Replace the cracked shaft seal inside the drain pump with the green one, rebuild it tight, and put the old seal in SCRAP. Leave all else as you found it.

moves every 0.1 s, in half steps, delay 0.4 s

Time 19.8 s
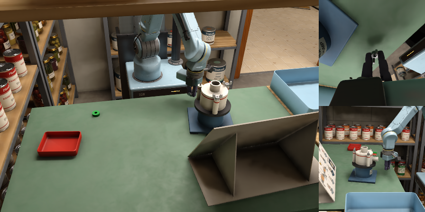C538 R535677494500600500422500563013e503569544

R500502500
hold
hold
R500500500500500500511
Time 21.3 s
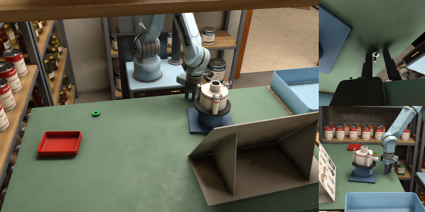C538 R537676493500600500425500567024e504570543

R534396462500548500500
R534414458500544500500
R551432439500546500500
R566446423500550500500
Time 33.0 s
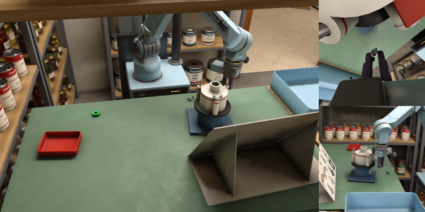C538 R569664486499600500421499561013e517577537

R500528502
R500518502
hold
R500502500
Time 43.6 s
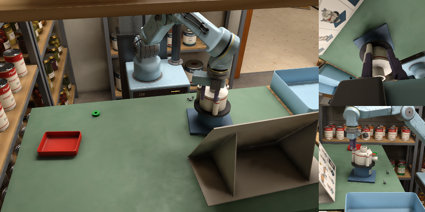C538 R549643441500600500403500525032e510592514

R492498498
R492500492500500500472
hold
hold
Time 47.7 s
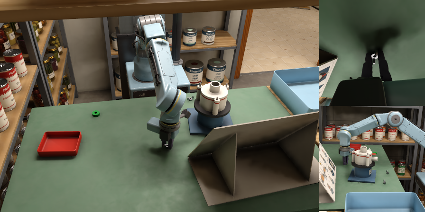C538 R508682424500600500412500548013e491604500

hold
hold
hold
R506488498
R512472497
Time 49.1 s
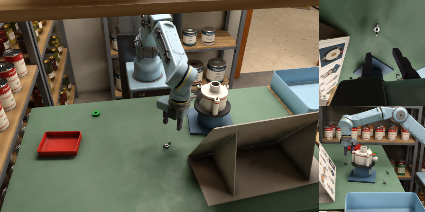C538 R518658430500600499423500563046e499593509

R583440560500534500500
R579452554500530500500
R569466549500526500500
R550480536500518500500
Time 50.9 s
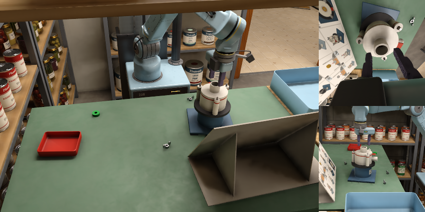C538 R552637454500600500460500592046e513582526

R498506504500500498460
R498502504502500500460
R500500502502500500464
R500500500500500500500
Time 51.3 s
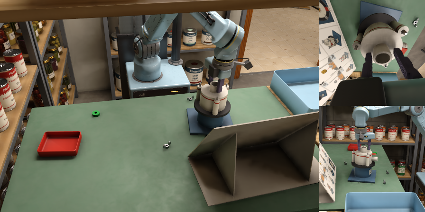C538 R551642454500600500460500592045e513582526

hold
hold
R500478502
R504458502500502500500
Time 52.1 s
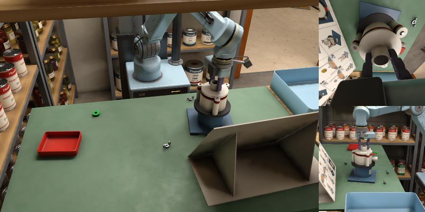C538 R551638455500600500460500592036e512581527

R609514521500532500500
R599516521500530500500
R571524514500524500500
R540538506498518500500
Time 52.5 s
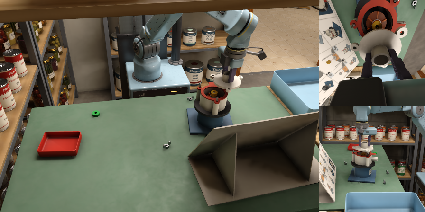C538 R567634458500600500476500597036e522586526

R526562505498520498500
R528588507500524498500
R530606506500528500500
R530612504500530500500
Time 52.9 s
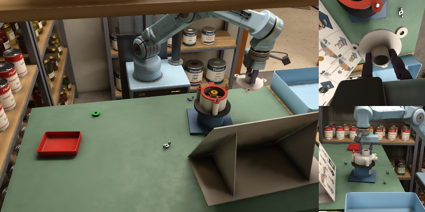C538 R584641461500600500497500600036e533594525

R526600505500526500500e521530489
R518586503500518500500
R510562501500510498500
R506542502
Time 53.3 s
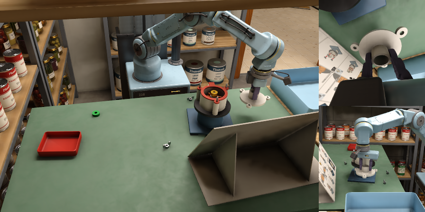C538 R590664463500600500518500598036e538598525

R500524502500502500500
R500516502
R500506500
hold
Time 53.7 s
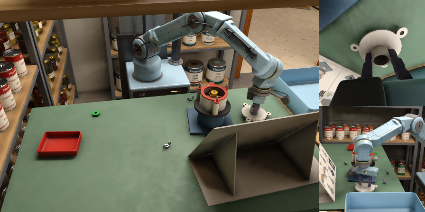C538 R593677463500600500525500597036e541603523

hold
R500500500500500500510
hold
hold
hold
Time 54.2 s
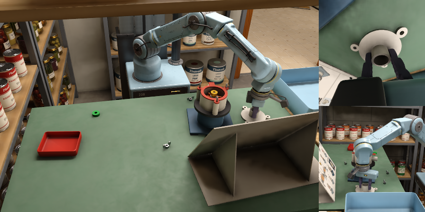C538 R593678463500600500526500597036e541603523

hold
hold
R498486496
R494468490
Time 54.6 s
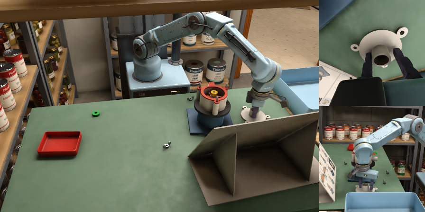C538 R593678463500600500526500597046e541604523

R477442489500510500500
R460420492500520500485
R438406493500530500500
R421406492500536500500
R413410490500540500500
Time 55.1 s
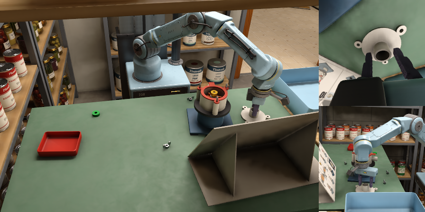C538 R590671462500600500528500596046e540601523

R411414490500540500500
R401428489500540500500
R397448489500538500500
R405474489502534502500
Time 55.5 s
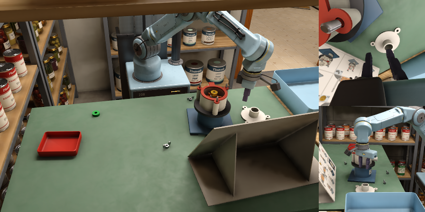C538 R575651460500600500552500586031e530589528

R421496490502528502500
R450510495500518500500
R476510499500510500500
R492506498
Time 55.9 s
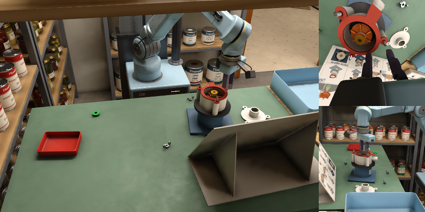C538 R551639457500600500575500566031e520581532

hold
hold
R500500500
hold
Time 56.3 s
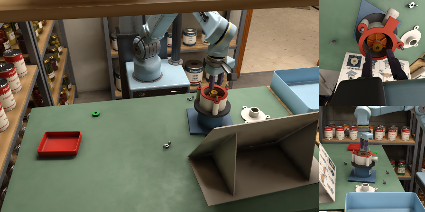C538 R546641457500600501580500560031e517580533

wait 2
R500514500
R500528500498500500500
R502534500
R502530502e496502494
R502522502e496502496
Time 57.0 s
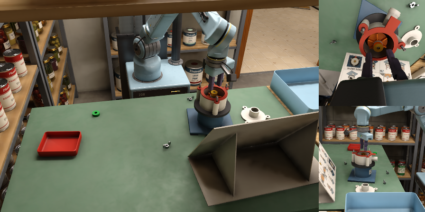C538 R546643457500600500580500560031e517580532

R502512502500500500469
R506504504
hold
hold
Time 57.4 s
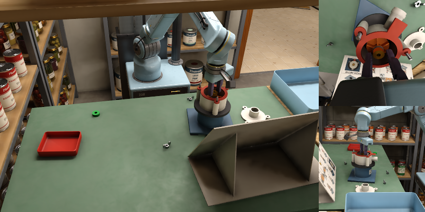C538 R546649457500600500580500560031e517580532

hold
hold
R504500498500454500500
R508500496500408500500
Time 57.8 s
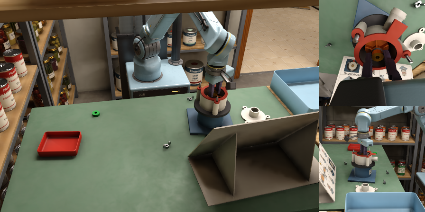C538 R547649457500600500580500560024e518580532

R510500496502392500500
R510502497502390500500
R510502499502388500500
R510502501502390500500
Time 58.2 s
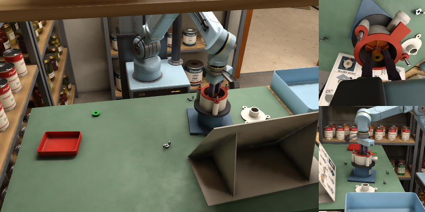C538 R548649457500600500555500583023e516580531

R510502503502390502500
R510502505500390502500
R508502508500392502500
R506502510502392502500
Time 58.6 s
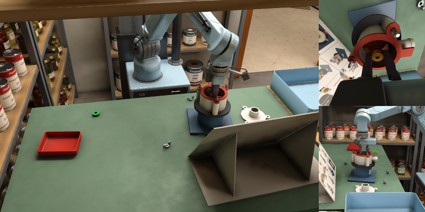C538 R550649456501600500475501597023e513581528

R504502510502390502500e475500489
R503502512502390502500
R501502512500390502500
R499502510500392502500
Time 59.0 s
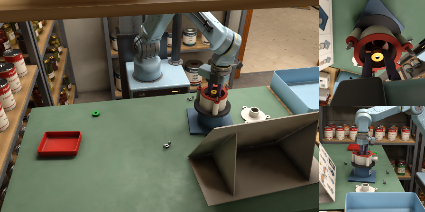C538 R552649458500600500412501547023e509581526

R497502510502392502500
R494502508502392502500
R492502506500394500500
R492502504500396500500
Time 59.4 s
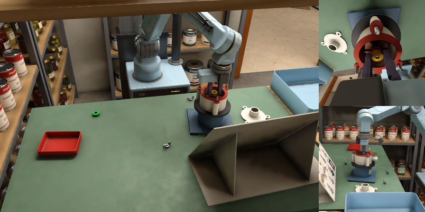C538 R552649460500600500406500467023e504581524

R490502504500396500500
R490502501500396500500
R490502499502396500500e473508483
R492502496502398500500e473510481
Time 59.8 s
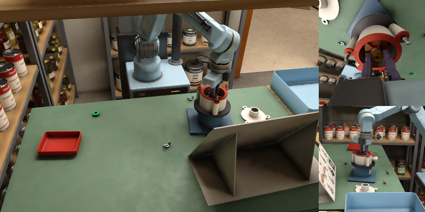C538 R550649462500600500459500409023e499580523

R492502496502398500500e477510483
R494502494502400500500e481512485
R494502492502402502500
R496502492500410502500
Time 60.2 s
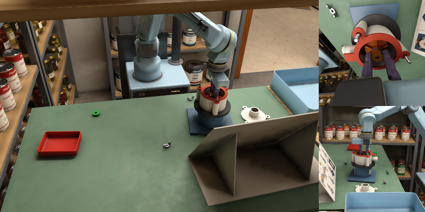C538 R548649462500600500544500410023e494581521

R498502496500446500500
R500502498502482500510
R498502502502498500508
R496502502500510500500
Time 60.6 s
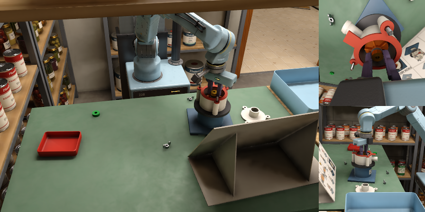C538 R547648460500600499589500454023e490583518

R500500506498546500500
R506500510500582500500
R509500512500600500500
R508500508498600500500e517490513
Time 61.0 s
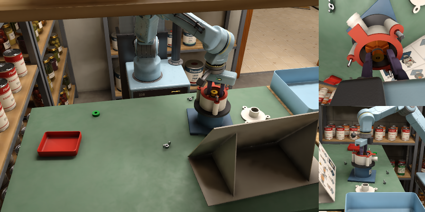C538 R546649461500600500591500459031e489584518

R512500505498600500500e516494509
R514500501500604500500
R514498499500604500500
R514498499498604500500
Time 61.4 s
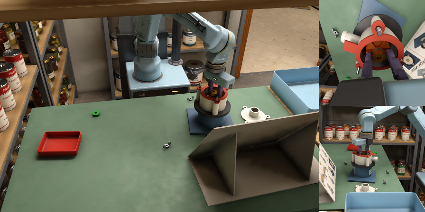C538 R548649463500600500545500411031e493581521

R512500495498604500500
R512500491500604498500
R509500490500604498500
R507500490500606500500
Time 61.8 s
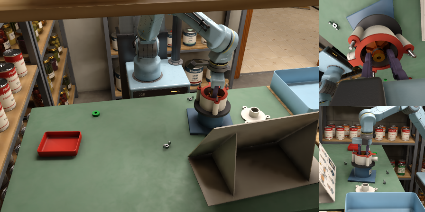C538 R551649463500600500468500405031e498580523

R507500488500610500500
R503502486500610500500
R499500486500610500500
R497500486500610500500
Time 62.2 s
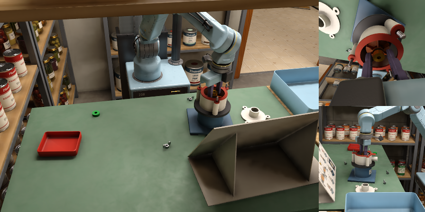C538 R553649461501600500410500457031e504581524

R495500486500608500500e514504499
R491500488500608500500e512502501
R488500491500610500500e514500505
R488498493498610500500e514500509
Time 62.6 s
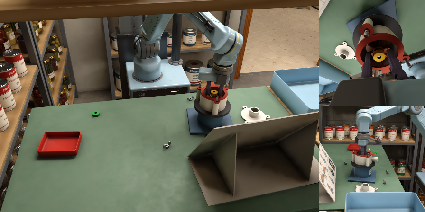C538 R553649458500600500407500537031e509582525

R486498495498610500500
R484500499500610500500
R486500503500610500500
R486500505500608500500
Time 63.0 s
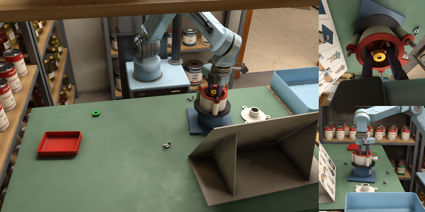C538 R551649455500600500465500594031e512582526

R488500509498610498500
R492500508498596498469
R498500508500554500500
R500500504500516500500
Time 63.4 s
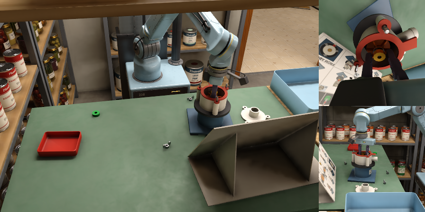C538 R548649456500600500545500589031e516581529

R500500500500502500500
hold
hold
R502500496500454500500
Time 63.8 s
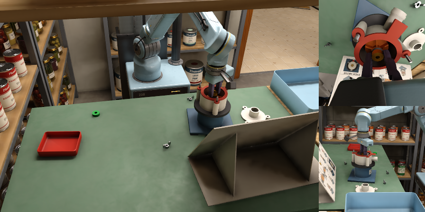C538 R547649457500600500580500560024e518580532

R506500494500408500500
R510500496500392502500
R510500497500390502500
R510500499500390500500
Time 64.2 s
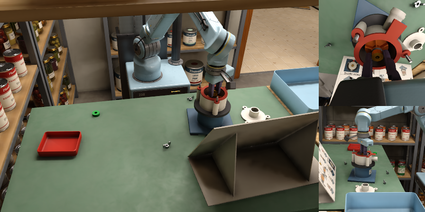C538 R547649457500600500571500571023e517580531

R510500501500390500500
R510500503500390502500e479502485
R508500506500390502500
R506502508502390500500
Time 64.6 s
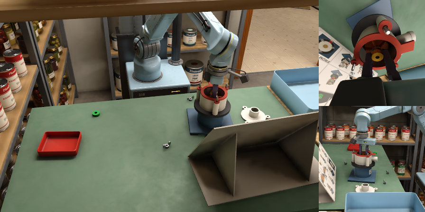C538 R550649456500600500496500600023e514581528

R506502510502390502500
R503502510500390502500
R501502510500390502500
R499502510502390502500
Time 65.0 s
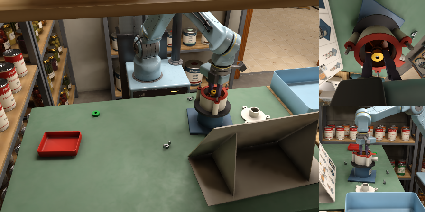C538 R552649458501600500417501556023e509581526

R497502510502390502500
R495502510500390502500
R492502508500392502500
R492502506500394502500e473502489
